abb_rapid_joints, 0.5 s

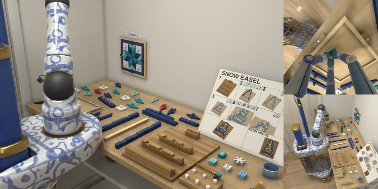R joints -51 32 11 115 -11 34 56, 271 358 60, 0 0 -100, 98 22 0, 8, tips 0 -11 146, 10 6 147, -11 6 147. Torso joints 533. Base. Camera -516 -963 696, 67 64 -37, 69 -72 0
MoveAbsJ [-50.6,31.9,10.9,115.2,-10.8,34.0,56.2], vmax, fine, tool0;
g_MoveTo 7.6;
Set_thumb [0.0,-11.5,146.4];
Set_index [10.2,5.9,146.6];
Set_middle [-10.7,5.8,146.7];
Set_torso [533.0];
Set_base [0.0,0.0,0.0];

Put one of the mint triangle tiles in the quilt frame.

MoveAbsJ [-51.1,34.5,10.6,114.8,-11.4,31.4,56.4], vmax, fine, tool0;
g_MoveTo 0.0;
Set_thumb [0.0,-5.1,143.4];
Set_index [2.0,1.0,141.8];
Set_middle [-1.5,0.2,141.7];
Set_base [0.1,0.0,0.0];
